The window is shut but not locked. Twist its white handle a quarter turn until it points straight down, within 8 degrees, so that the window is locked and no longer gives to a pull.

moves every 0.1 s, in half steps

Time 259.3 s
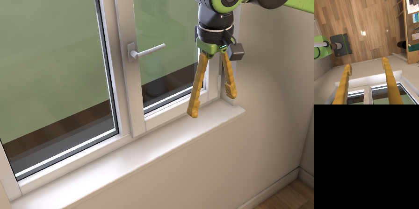C537 R521633418500600500418500443096e640614472

R503498498
R501508509504498499500
R496524527511492498493
R493538546515488497500
R489550563522486497493
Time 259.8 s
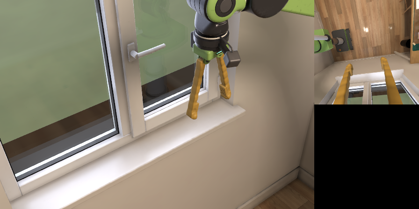C537 R519640426501600508422506438088e641613474

R489554580527482496500
R488556588528480495494
R486554594530480494500
R486552594531480496494
R486548597531478496500
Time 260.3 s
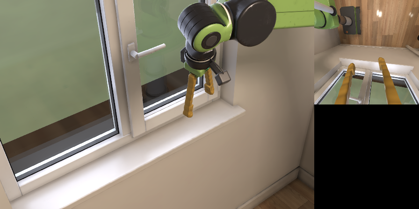C537 R516655451501594534435527429075e645611478

R484544601533478495495
R483540603533478495500
R484536601533478495494
R484532601533478495500
R483528599533478495494
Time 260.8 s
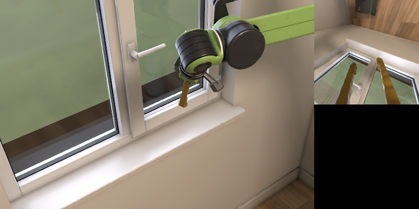C537 R512664477497582557451548428065e648609483

R483524599534478496500
R483520596534476496500
R484516593533476495500
R481514590533478495500
R484510586533478495500
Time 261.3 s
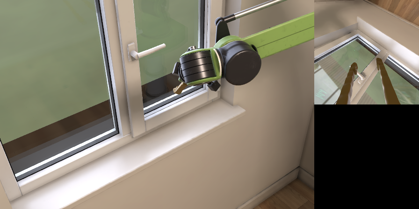C537 R506671506486560579470573439060e651607487

R483506582533476495500
R485504578532476497500
R485502573532478497500
R485500566533478495500
R487500562533478495500
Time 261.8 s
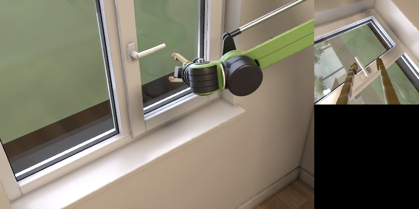C537 R502672525472539588484588456060e655606490

R489498558531476496500
R491496554531476496500
R493496546531478496500
R495498539531478496500
R496496534530478494500
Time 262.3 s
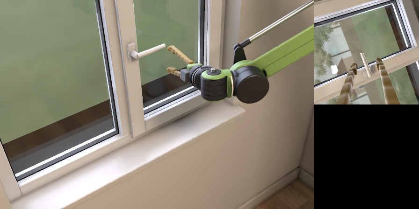C537 R500672539454514588495598481060e658605493

R500496529527480494500
R501496519522484497500
R501498512518488498500
R502498506511492498500
hold
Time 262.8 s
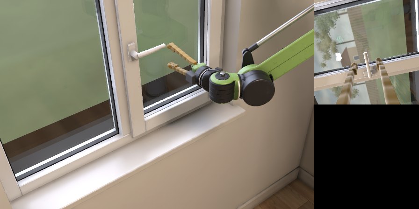C537 R499672545443500582500600500060e660605495

hold
hold
hold
hold
R503498493
hold
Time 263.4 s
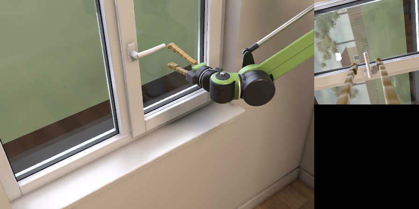C537 R500672545443500582500600499060e660605495

hold
hold
R486498522501500502493
R468498546501500502484
R457500561
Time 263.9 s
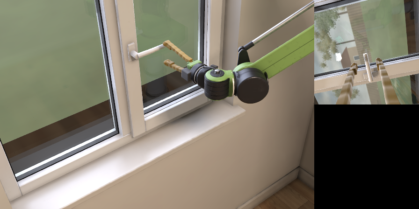C537 R495672552443500582500600500059e657605496

R458498560500500500480
R468498546
R477498530
R491498511
R498498501
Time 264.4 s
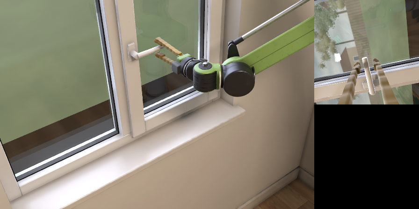C537 R488672561443500582500600500040e651607499

hold
R502498496500500500460
hold
hold
hold
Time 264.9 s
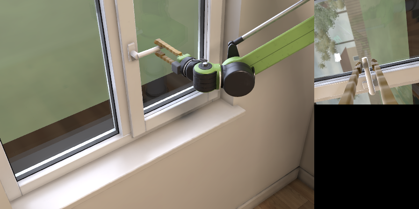C537 R488672561443500582500600500025e651607499

hold
hold
hold
R501500497
hold
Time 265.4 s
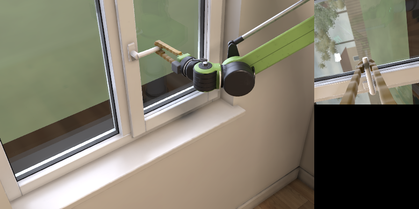C537 R488671561443500582500600500012e651607499

hold
R501502497
R498508501495500506500
R495516503490500514500
R492528503482500524500
R491538501476500533500
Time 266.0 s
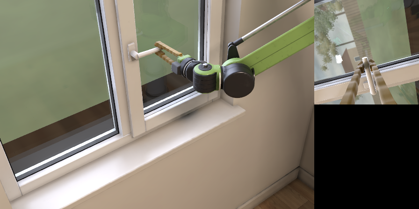C537 R488672561443499582494600497013e649608499

R488542501473500535500
R484542498472500534500
R483540497474500532500
R479540495474500532500
R478540493474500532500
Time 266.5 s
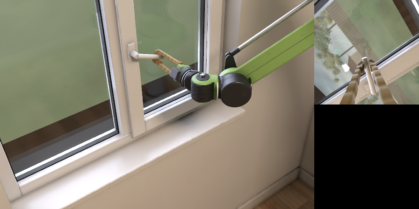C537 R486681560443499582463589476013e642610499

R474538491474498532500
R473536489474498532500
R470534489475498534500
R469532487475498534500
R468530485474498532500
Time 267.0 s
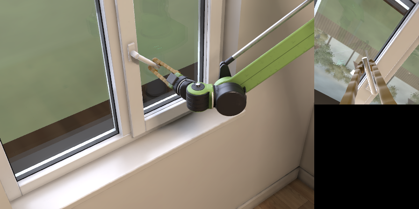C537 R483688558444499583439568460013e635613498

R465528485474498532500
R463526481475498534500
R462524480475496534500
R461520478475496534500
R461516475475496534500
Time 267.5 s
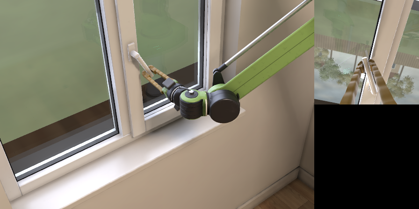C537 R478692554444500583425542449013e629616496

R460514474476496533500
R460510474476498533500
R458508473476498533500
R460504474478496532500
R463502477481496530500
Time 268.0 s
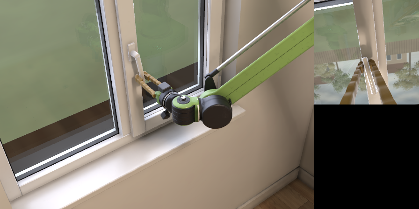C537 R471695549444500583417504444013e623619495

R467498479485496525500
R470498481488496518500
R478498486493496512500
hold
hold
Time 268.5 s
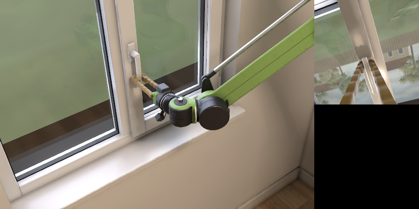C537 R468695548444500583418491444014e622620494

R487498492505498494540
R497500495512498485540
R499498496508498490540
R502498492502498499540
R510498486501498502540
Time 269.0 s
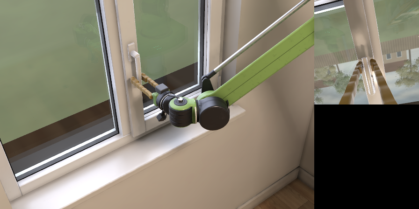C537 R468695547443500582418500443022e623620494

R518498476500500500540
R530498458500500500540
R542498440500500500536
R549498430
R551498426
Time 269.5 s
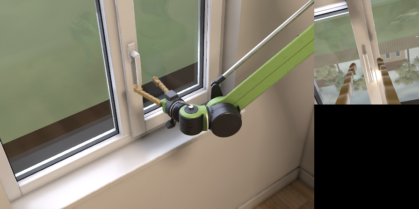C537 R477695535443500582418500443071e628617490

R544498436
R532498451
R518500473
hold
hold
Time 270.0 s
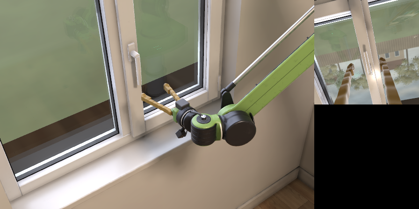C537 R484695525443500582418500443080e632615487

hold
hold
hold
hold
hold
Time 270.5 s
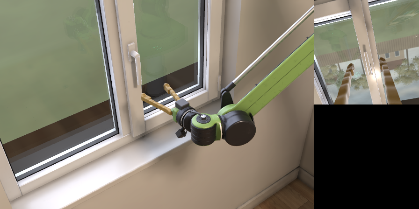C537 R484695525443500582418500443080e632615487

hold
hold
hold
hold
hold
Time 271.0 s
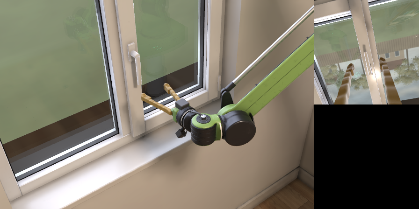C537 R484695525443500582418500443080e632615487

hold
hold
hold
hold
hold
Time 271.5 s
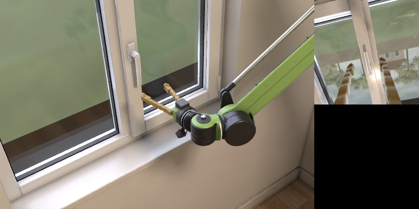C537 R484695525443500582418500443080e632615487

done
